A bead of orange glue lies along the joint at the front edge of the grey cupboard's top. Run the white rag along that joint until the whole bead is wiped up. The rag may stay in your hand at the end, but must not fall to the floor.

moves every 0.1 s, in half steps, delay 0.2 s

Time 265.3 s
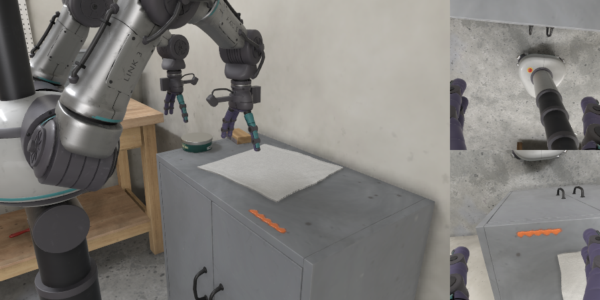C520 R508553416500600500445500583083t500450596i508549597m492549597e480489373 L469557481500600500555500417083t500550596i508451597m492451597e432490447

hold
R500504500 L500504500
R500516500e500516500 L500516500e500516500
R500532500e500534500 L500532500e500534500
R499544498e500544500 L499544498e500544500
R499552498e503544501 L500552500e503546501
R500548500e501544502 L498548501e503544501
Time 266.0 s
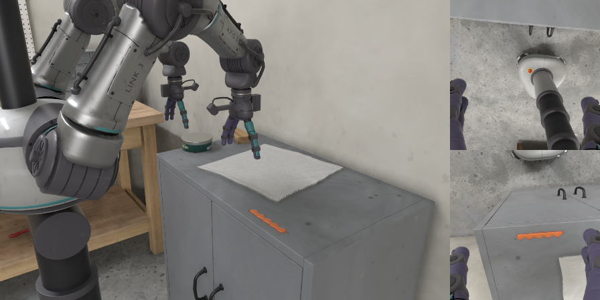C520 R508558416500600500445500583083t500450596i508549597m492549597e481492373 L469562481500600500555500417083t500550596i508451597m492451597e432493447

R500544500e501542502 L498544501e500542500
R498538501e500540500 L499538498e498540501
R498540501e500540500 L500540500e500540500
R500540500e500540500 L500540500e500540500
R500538500e499540498 L500538500e500540500
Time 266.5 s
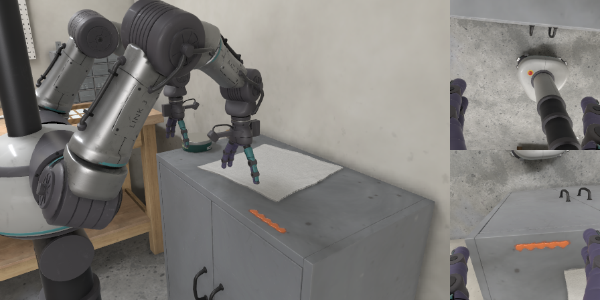C520 R508571416500600500445500583083t500450596i508549597m492549597e481504373 L469575480500600500555500417083t500550596i508451597m492451597e433505447

R500528500e496538497 L500528500e496538497
R499514498e496526496 L500514500e496526497
hold
hold
hold
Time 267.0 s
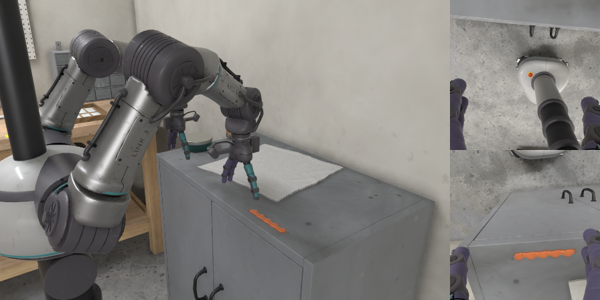C520 R508578416500600500445500583083t500450596i508549597m492549597e480514373 L469582481500600500555500417083t500550596i508451597m492451597e432515447

hold
R508504521504496496500t500501500i500499500m500499500
R518510545511492490500t500504500i500496500m500496500
R525516568517488485500t500505500i500495500m500495500
R533520582521486480500t500505500i500496500m500496500
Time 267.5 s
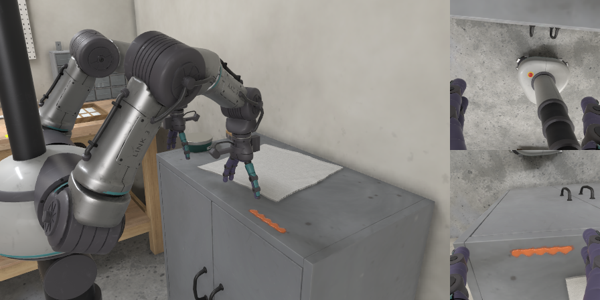C520 R510579421503600504442499582083t500452596i508547597m492547597e481515376 L469582481500600500555500417083t500550596i508451597m492451597e432515447

R535520587523484479500i500499500m500499500
R534522590523484479500t500511502i500491502m500491502
R536522589525484478500t500499500i500499500m500499500
R536524589525484478500t500503501i500497501m500497501
R535526587522484478500t500517500i500487501m500487501
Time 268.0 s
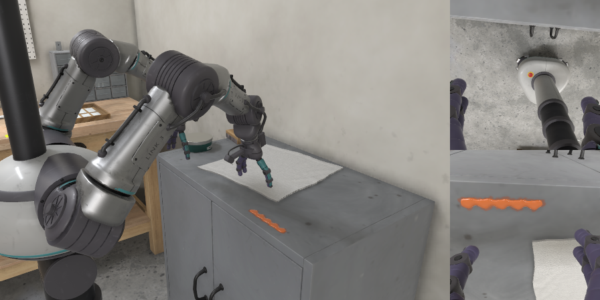C520 R520585444519595526431495572068t500461597i508540598m492540598e486524388 L469582481500600500555500417083t500550596i508451597m492451597e432515447

R534530586522484478500t500501500i500500499m500500499
R533538584523484479500t500512500i500491500m500491500
R532546576521484480500t500489498i500508498m500508498
R524550560514490488500
R516550541
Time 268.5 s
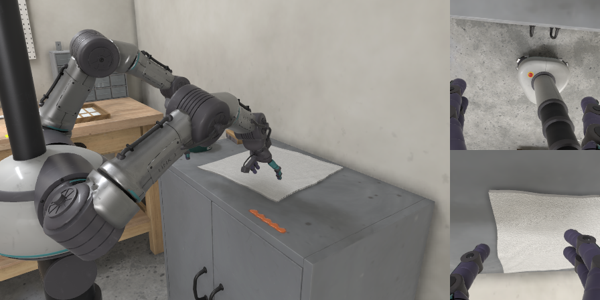C520 R528593466530583546421495561055t500468598i508534598m492534598e489537399 L469582481500600500555500417083t500550596i508451597m492451597e432515447

R511540526
R506528517
R502516508
hold
hold
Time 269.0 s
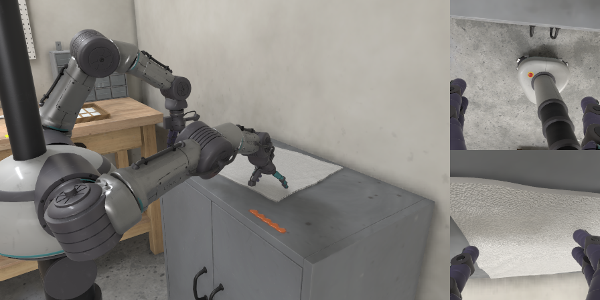C520 R532604475532580550419495558073t500458596i508542597m492542597e490556407 L469582481500600500555500417083t500550596i508451597m492451597e432515447

hold
R500502500
R500506500
R500510500
R500510500
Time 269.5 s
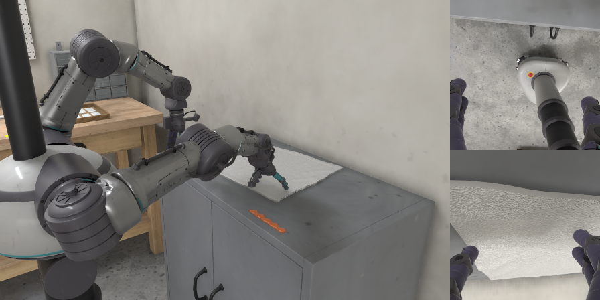C520 R532605475532580550419495558073t500458596i508542597m492542597e490557407 L469582481500600500555500417083t500550596i508451597m492451597e432515447

R500510500
R500510500
R499512498
R499512498
R500512500
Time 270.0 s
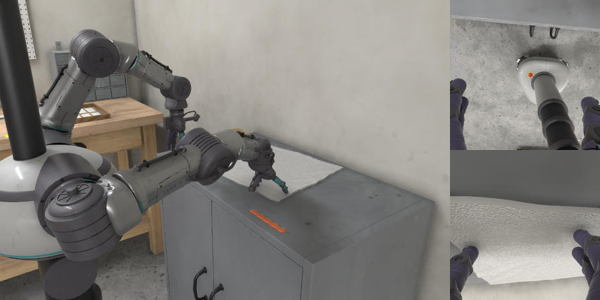C520 R532607475532580550419495558073t500458596i508542597m492542597e490558407 L469582481500600500555500417083t500550596i508451597m492451597e432515447

R500498500
Rt500499500
R500500500500500500500
hold
hold
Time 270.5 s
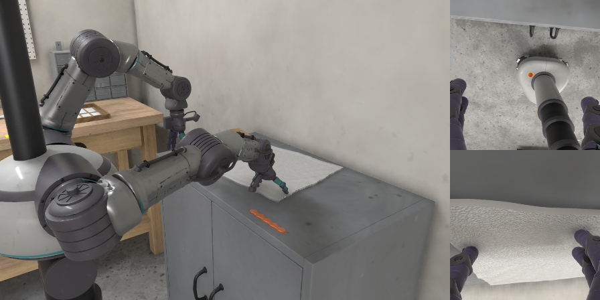C520 R532607475532580550419495558074t500457596i508542597m492542597e490558407 L469582481500600500555500417083t500550596i508451597m492451597e432515447

hold
Rt500504500i500496500m500497500
Rt500505500i500495500m500495500
Ri500495500
Rt500503500i500494500m500495500
